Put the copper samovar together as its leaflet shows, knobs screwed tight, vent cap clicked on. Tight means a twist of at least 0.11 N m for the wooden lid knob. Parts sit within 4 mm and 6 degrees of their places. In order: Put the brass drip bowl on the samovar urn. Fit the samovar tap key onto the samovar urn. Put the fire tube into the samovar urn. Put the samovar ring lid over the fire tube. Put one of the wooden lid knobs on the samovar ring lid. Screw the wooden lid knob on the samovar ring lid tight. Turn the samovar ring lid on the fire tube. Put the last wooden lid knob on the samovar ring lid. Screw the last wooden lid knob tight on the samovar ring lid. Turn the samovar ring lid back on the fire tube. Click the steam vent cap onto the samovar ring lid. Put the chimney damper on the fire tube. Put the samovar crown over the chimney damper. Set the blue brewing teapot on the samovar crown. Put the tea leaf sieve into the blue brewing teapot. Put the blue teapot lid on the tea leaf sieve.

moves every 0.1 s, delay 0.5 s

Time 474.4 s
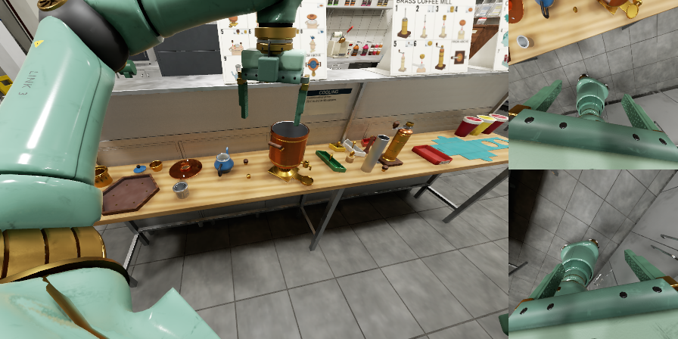C540 R586569251500600501583501444110e616505186 L507541343500600501595500468110e438503329 E534540

hold
R499496499 L499496499e499493497
R499489499e501495499 L499488498e498481492
R499481498e501491498 L499479498e499472489
R500477498e500487498 L499476498e500470489
R500477500e500485499 L500477499e501471490
R500482501e501487500 L500483501e501476493
R500490501e502494501 L501491502e501484496
Re502500501
R501500500
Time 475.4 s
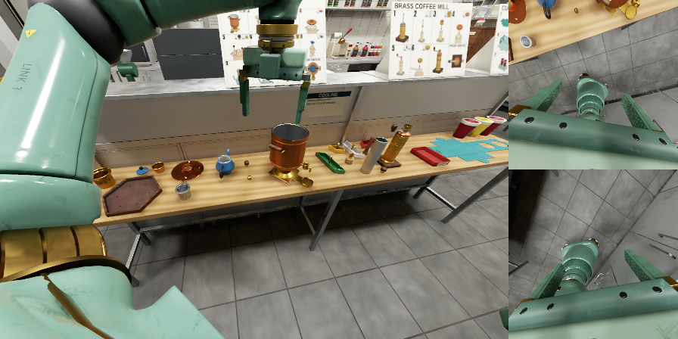C540 R587568253500600501583501444110e617507187 L507539344500600501595500468110e439501327 E534540

hold
hold
hold
L496499495
L492499489
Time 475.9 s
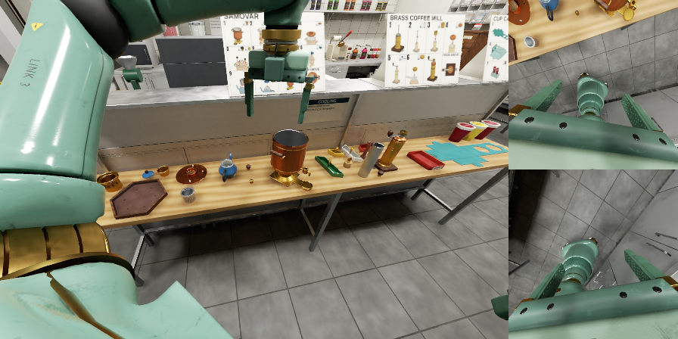C540 R588569256500600501583501444110e619510190 L510541347500600501595500468110e441498327 E534540

L486499481
L487499483e484502499
L493499491
L499500499500500500500
hold
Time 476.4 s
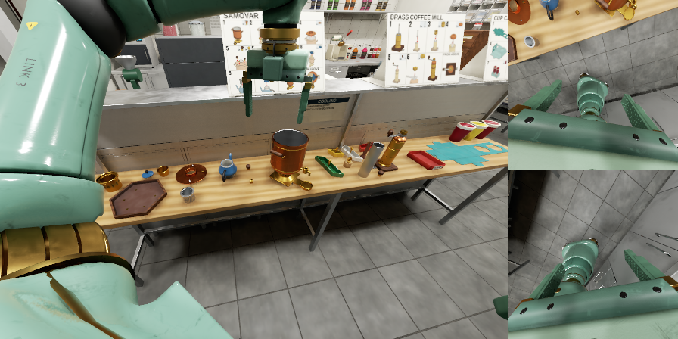C540 R589569256500600501583501444110e619510189 L508541345500600501595500468110e439498326 E534540

hold
hold
hold
L499499499
Le499505503
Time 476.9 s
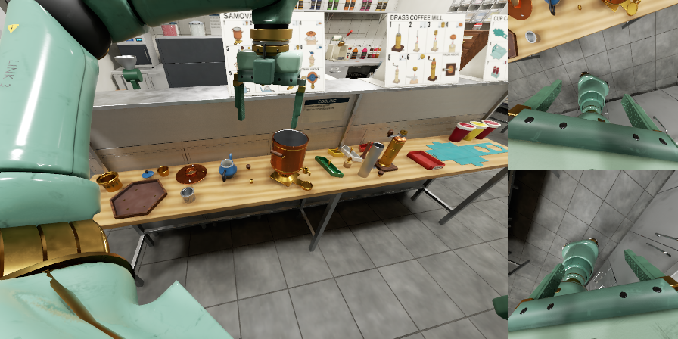C540 R589569256500600501583501444110e619510190 L505541341500600501595500468110e435498326 E534540

hold
hold
hold
hold
B501500501
B503501504
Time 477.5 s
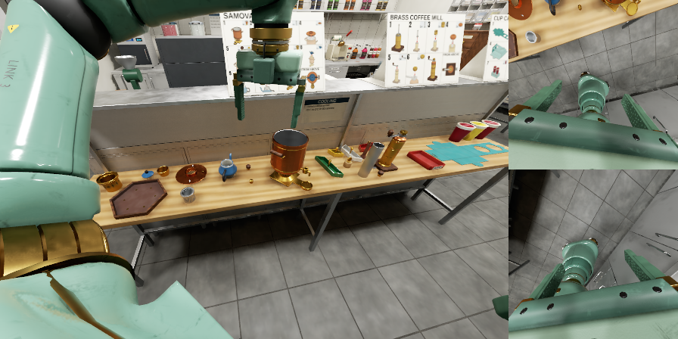C540 R589569256500600501583501444110e619510190 L505541340500600501595500468110e435499326 E534540

B507502509
B511503515
B514504519
B517506523
B520507527
B522507530
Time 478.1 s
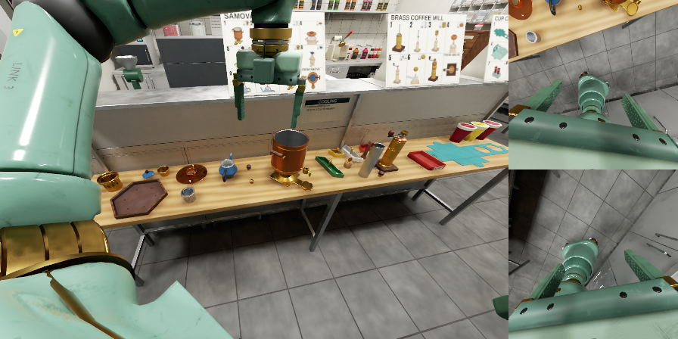C540 R589569256500600501583501444110e619510190 L505541341500600501595500468110e435500327 E534540

B524507532
B526508534
B526509536
B527509537
B527509536
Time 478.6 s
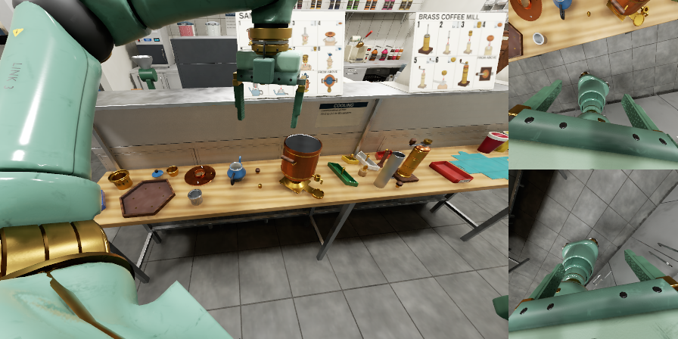C540 R589569256500600501583501444110e620510190 L505541341500600501595500468110e435500327 E534540

B526509535
B525508534
B523507531
B521507528
B518506524
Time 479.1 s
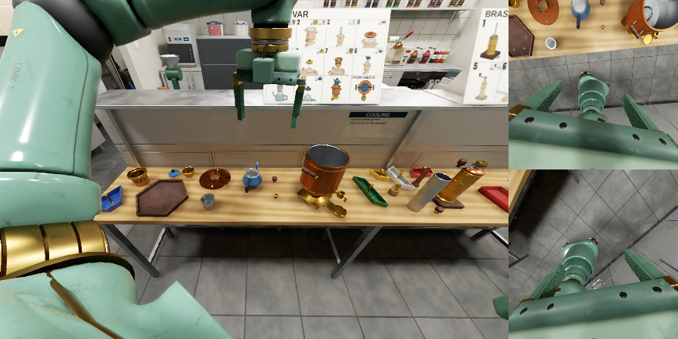C540 R589569256500600501583501444110e620510190 L505541340500600501595500468110e435500327 E534540

B515505520
B512504516
B509502512
B505501507
hold
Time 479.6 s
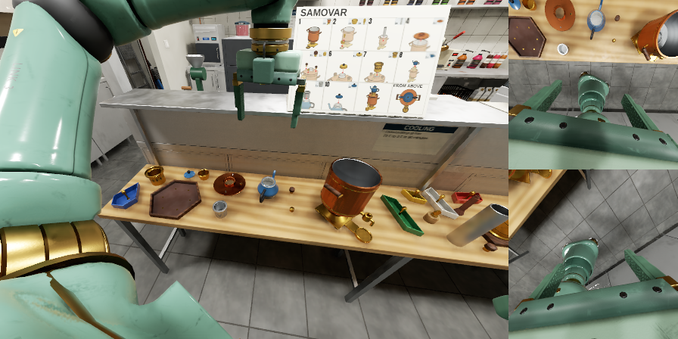C540 R589569256500600501583501444110e619510190 L505541340500600501595500468110e435500327 E534540

B503500504
B506499508
B510499513
B513499518
B516498523
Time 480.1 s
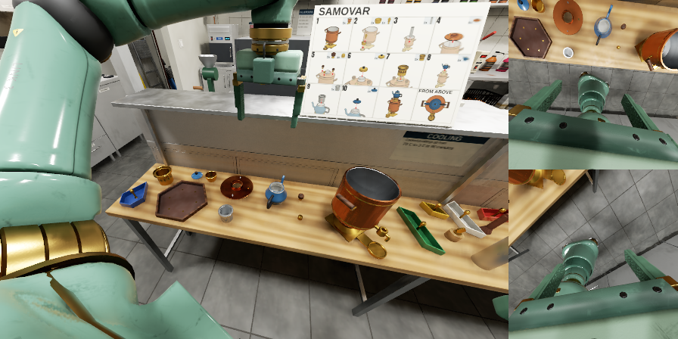C540 R589569256500600501583501444110e619510189 L505541340500600501595500468110e435500326 E534540

B519498527
B522498529
B524498532
B525498534
B527497537
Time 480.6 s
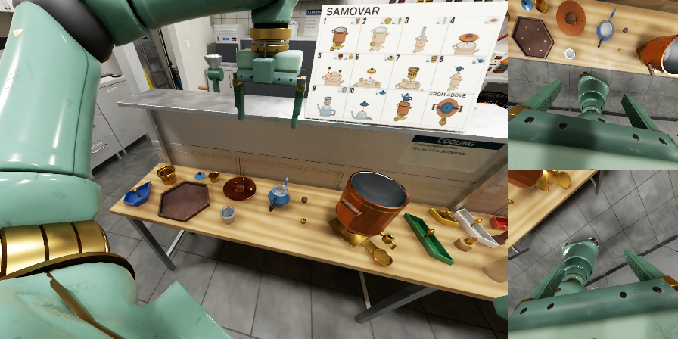C540 R589569256500600501583501444110e619510190 L505541340500600501595500468110e435500327 E534540

B528497537
R500500500 B527498537
B526498536
B526498535
B524498533
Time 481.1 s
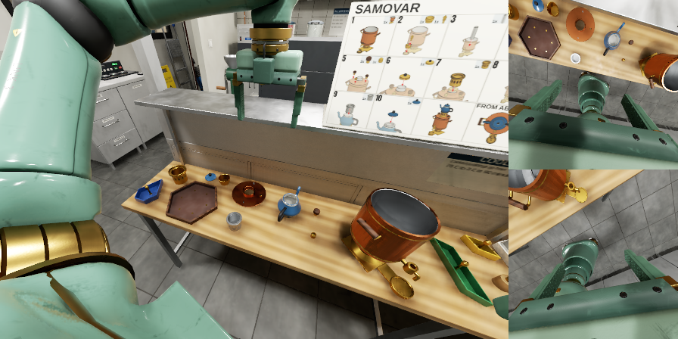C540 R589569256500600501583501444110e621510193 L505541340500600501595500468110e434500327 E534540

B522498530
B520498527
B518498523
B515499519
B510499515
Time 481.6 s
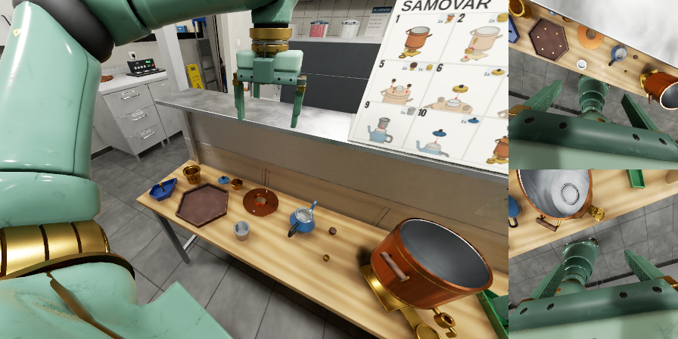C540 R589569256500600501583501444110e620510190 L505541340500600501595500468110e435500327 E534540

B507499510
B504499505
hold
hold
hold
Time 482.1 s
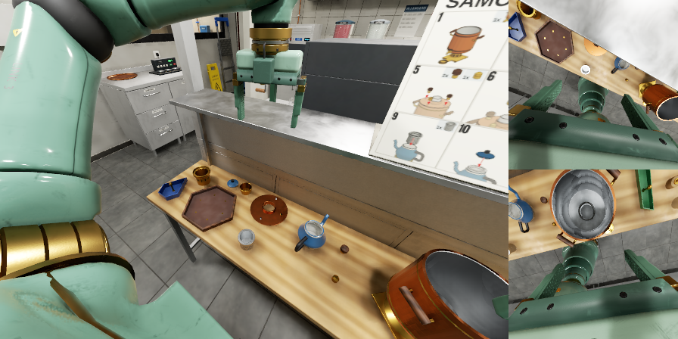C540 R588569256500600501583501444110e620510190 L505541340500600501595500468110e434500326 E534540

hold
hold
R505502496500498500500 L494504501500502500500
R512504492500496500500 L486510503500505500500
R521508487500494500500 L476518506500509500500
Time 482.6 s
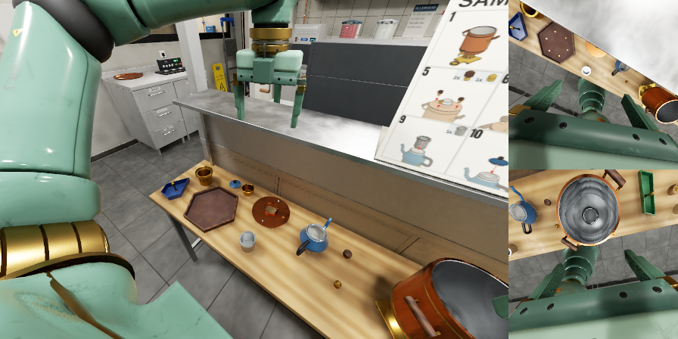C540 R589569256500600501583501444110e619510190 L505541340500600501595500468110e435500327 E534540

R529511482500491500500 L469525509500512500500
R535514478499489500500 L463530511500515500500
R538515477499488500500 L460531511500516500500
R539515477499488499500 L460531510499515500500
R540515475499487499500 L459533511499515501500
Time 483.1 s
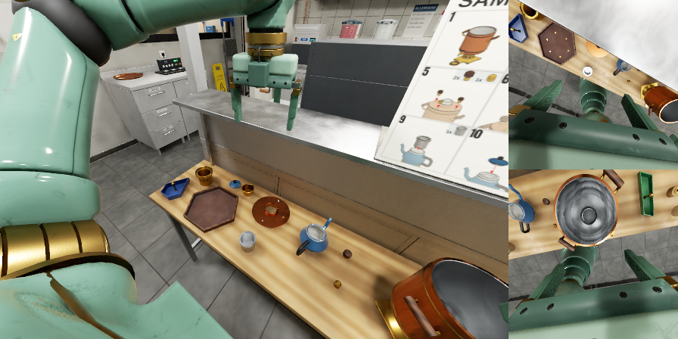C540 R591570254500600501585501447110e620512187 L502543341500600501593500464110e432502327 E534540

R541515475500487499500 L459533511500516501500
R540515476500488500500 L460532511500516501500
R536514478499489499500 L460531511500516501500
R533512480499490499500 L460532511500516500500
R524508486499492499500 L462530511500514500500
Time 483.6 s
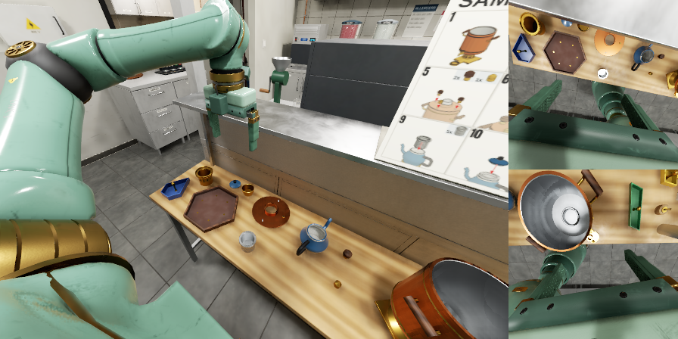C540 R610577244499600501594501465110e622527172 L483559347501600501581499441110e413518328 E534540

R516506490499495499500 L465528510500513501500
R508503495 L475520507501510501500
L484513504501506500500
L492506502500503500500
hold
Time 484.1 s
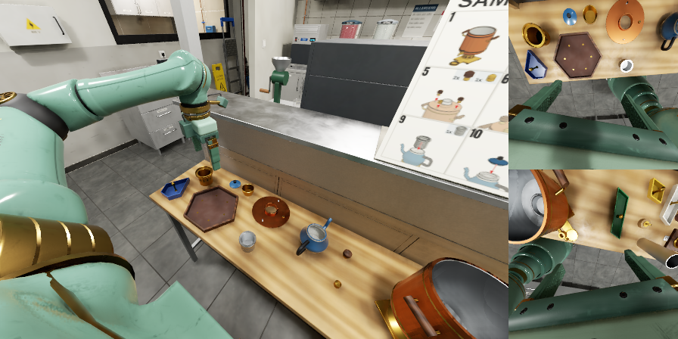C540 R630585232499600500599501486110e619538161 L461577353501600500559499419110e397534321 E534540

hold
hold
hold
E498501
E481506
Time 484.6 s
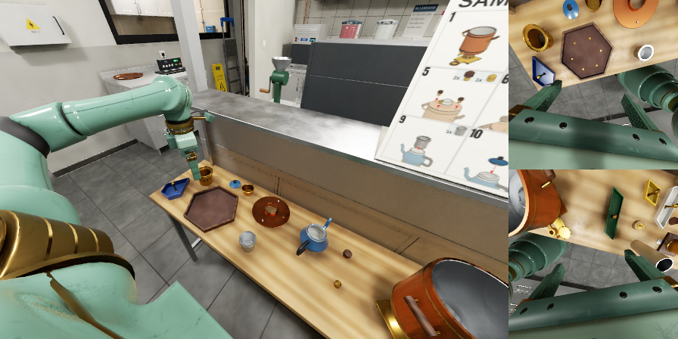C540 R635586230500600500600500490110e618539159 L449587356500600500546500411110e390540315 E534540

E452516
E419527
E397535
E393536
E410531
E442520
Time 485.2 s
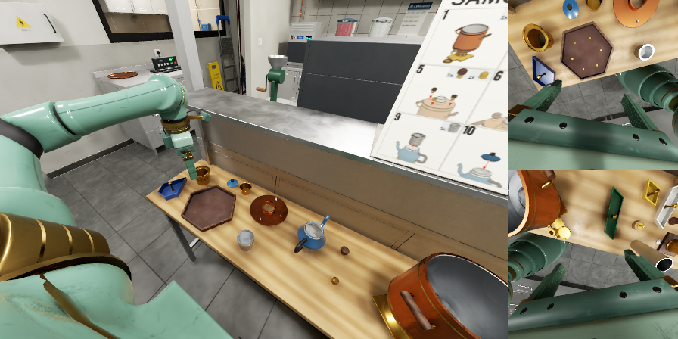C541 R635586235500600500600500494110e621539164 L444586354500600500549500413110e387539311 E532541

hold
hold
hold
hold
hold
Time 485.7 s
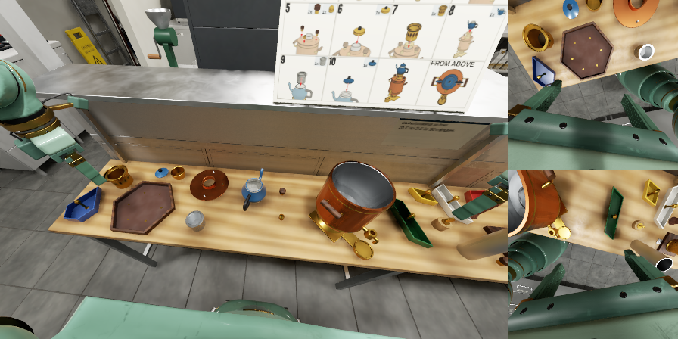C551 R615583302500600500590500543110e637536233 L391583315500600500585500447110e362536249 E504550

hold
L501506504501501500478
L503514510503502499500
L506524518505503497500
L507532525506504496500
L509538529507505496500
L510541532508505495500
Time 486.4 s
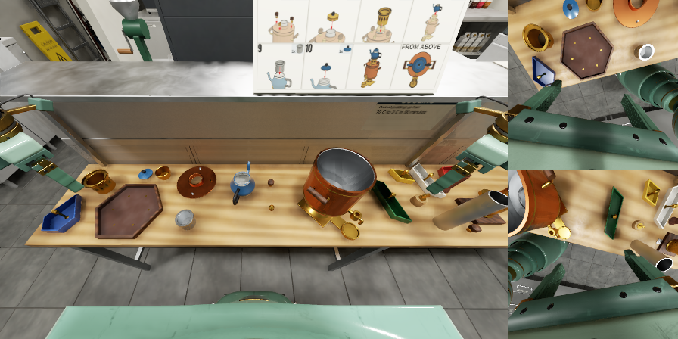C552 R611582309500600500588500548110e637535242 L386583308500600500588500453110e361536240 E500552

L509541533509505495500
L509540533509506495500e507504524
L510539535508506495500
L509537537508506495500
L510536538508506495500
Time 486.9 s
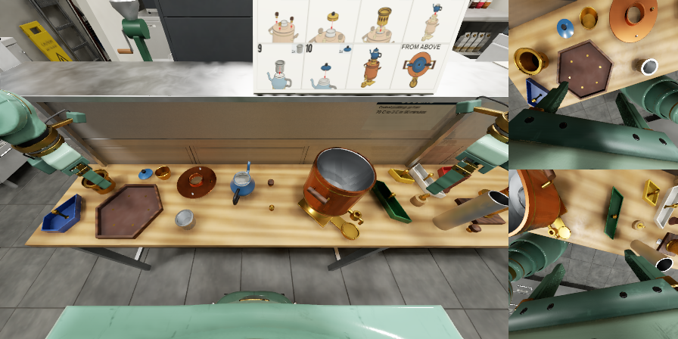C552 R611582309500600500588500548110e637535242 L390601322507599510584499446088e362537249 E500552

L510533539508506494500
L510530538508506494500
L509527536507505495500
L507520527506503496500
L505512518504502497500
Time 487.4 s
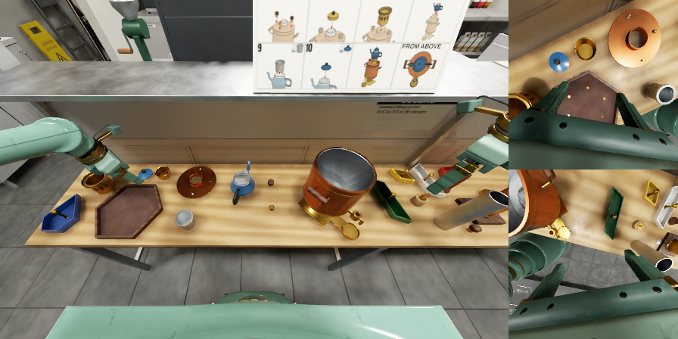C552 R611582309500600500588500548110e637535242 L395622341518596521577499436088e368542265 E500552

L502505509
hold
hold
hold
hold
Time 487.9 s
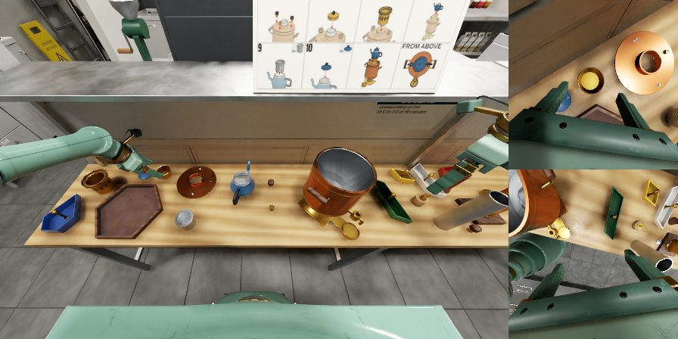C552 R611582309500600500588500548110e637535241 L399634357528592528572499430088e377551276 E500552

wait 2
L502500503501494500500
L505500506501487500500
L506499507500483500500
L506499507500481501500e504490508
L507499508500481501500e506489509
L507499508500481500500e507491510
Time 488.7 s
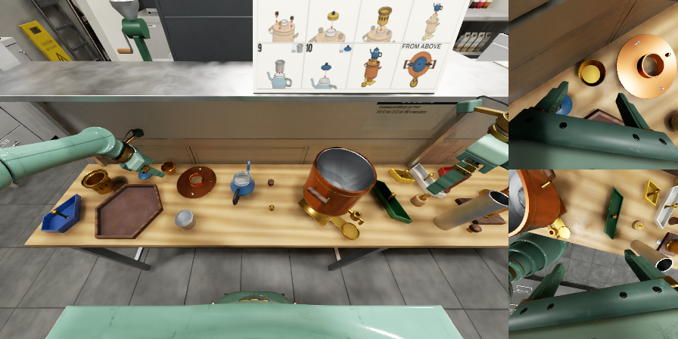C552 R611582309500600500588500548110e637535242 L399635358529591529571500430088e378553278 E500552

L505500507500482500500e507492509
L505500505500485500500
L503499503500491500500
hold
hold
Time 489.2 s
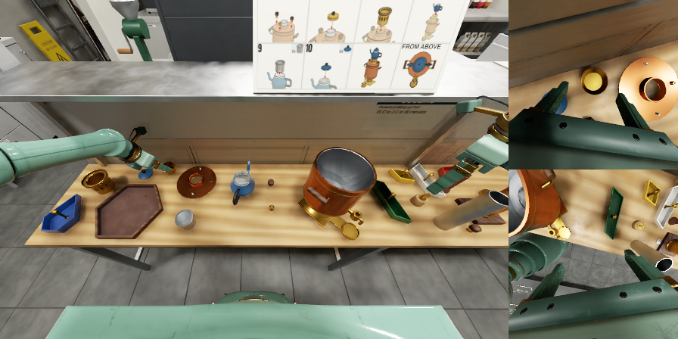C552 R611582309500600500588500548110e637535242 L402635362518591537589501455088e380549281 E500552

hold
hold
hold
hold
L500507500
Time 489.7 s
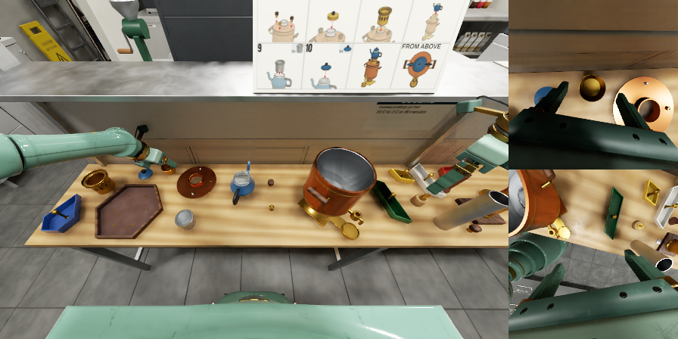C552 R611582309500600500588500548110e637535242 L404635365510591540597500475088e382547284 E500552

L500513502
L501516504
L501517504
L500515503
L501511503
L501506501
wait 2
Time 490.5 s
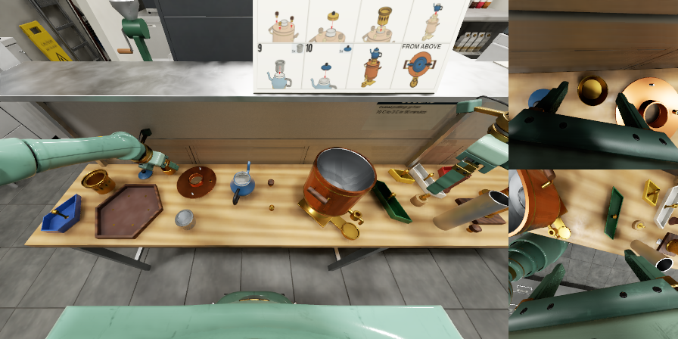C552 R611582309500600500588500548110e637535242 L404642366510591539597500475088e385552286 E500552

hold
hold
hold
L499500500
L499500501
hold
